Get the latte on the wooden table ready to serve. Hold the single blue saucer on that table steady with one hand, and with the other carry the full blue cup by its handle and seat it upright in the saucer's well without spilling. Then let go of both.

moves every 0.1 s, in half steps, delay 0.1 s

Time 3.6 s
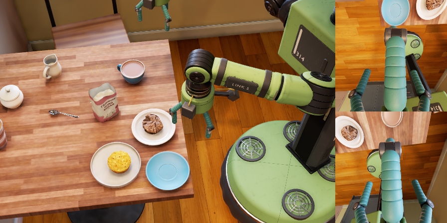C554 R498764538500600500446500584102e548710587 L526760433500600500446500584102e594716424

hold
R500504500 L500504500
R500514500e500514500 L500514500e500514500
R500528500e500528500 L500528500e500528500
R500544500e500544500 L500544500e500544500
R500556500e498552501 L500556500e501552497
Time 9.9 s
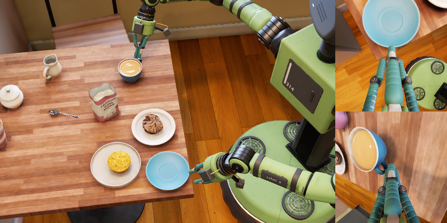C554 R477831560479582447434528570002e557794607 L530828428449583521494472596029e622771387

R521464515
R528466510500498500524
R530474505
R528484499
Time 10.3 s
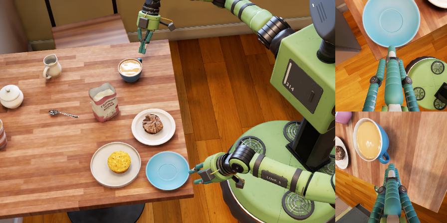C554 R482826562479582447434528570005e560797608 L530828428449583521494472596029e622771387

hold
hold
hold
hold
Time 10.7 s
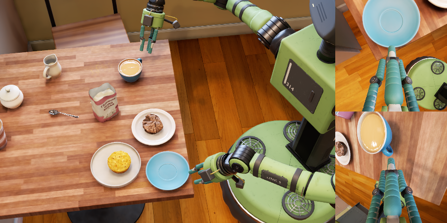C554 R485824562479582447434528569026e561800608 L530828428449583521494472596029e622771387

hold
hold
hold
R499498498500504500500 L498502501
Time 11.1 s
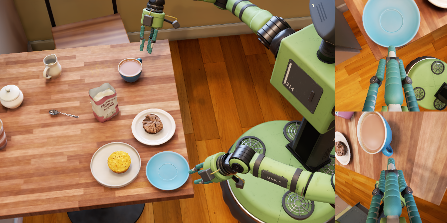C554 R485824562479582447434528569026e561800608 L530828428449583521494472596029e622771387

R498496494500508500500 L496504502
R494496492500516500500 L493510503
R490498491500522500500 L490514502
R487502490500528500500e509498505 L487520505
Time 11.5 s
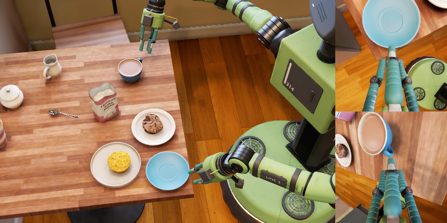C554 R485823561477582448437528572026e562800608 L529829428449583521494472596029e622772388

R486506488500530500500e509498505 L483524507
R487512484500526500500e506496504 L482528510
R486518482500520500500e500500500 L481528506
R483528481 L485526506
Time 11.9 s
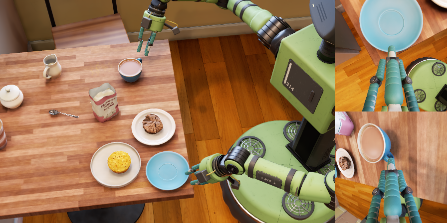C554 R483824559469582452450528582026e563800609 L526833429449583521494472596029e619774389

R482536479 L486520504
R482538479 L493514503
R485536480 L494508502
R489526485
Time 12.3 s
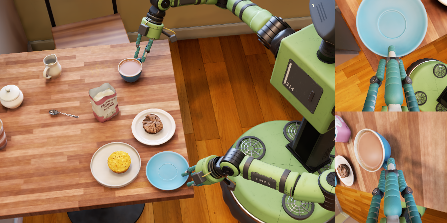C554 R480830555467582454454528584026e561798608 L524837430449583521494472596029e616776390

R493518490
R495512493
hold
hold
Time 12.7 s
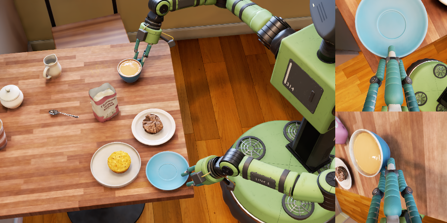C554 R478833553467582454454528584026e560797608 L524837430448583521494472596029e616776390

R500500500500500500474 L500500500500500500471
hold
hold
hold
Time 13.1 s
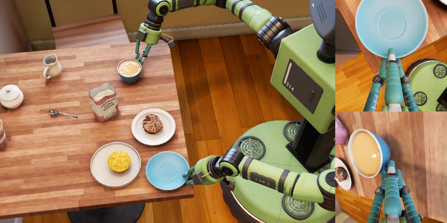C554 R478834553467582454454528584014e560797608 L524837430448583521494472596014e616776390

hold
R500496500
R500492500
R500488500
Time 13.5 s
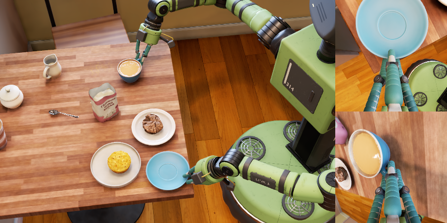C554 R478834553467582454454528584014e560797608 L524837430448583522494471596013e616776390

R500482500
hold
hold
R500492500496500502500
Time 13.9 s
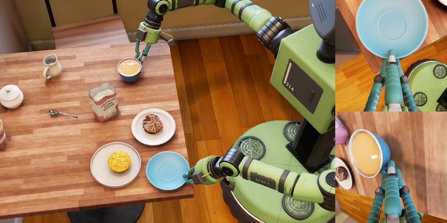C554 R478832553467583455454528584014e560797608 L524837430448583522494472596013e616776390

hold
hold
hold
hold
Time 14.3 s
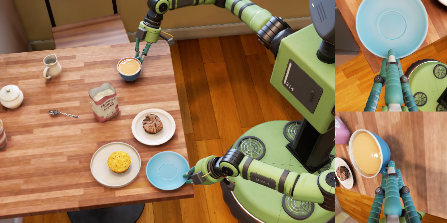C554 R478831553467582454454529584014e560797608 L524837430448583522494471596013e616776390

R502496499497500503500
hold
hold
hold
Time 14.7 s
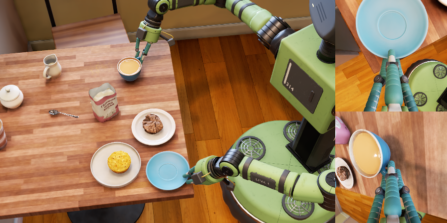C554 R478831553467582454454529584014e560797608 L524837430448583522494471596013e616776390

hold
R500498500
hold
hold
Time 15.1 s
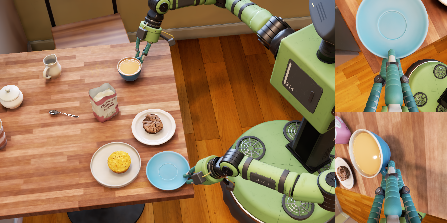C554 R478831553466582453454529584014e560797608 L524837430448583522494471596013e616776390

hold
hold
hold
hold
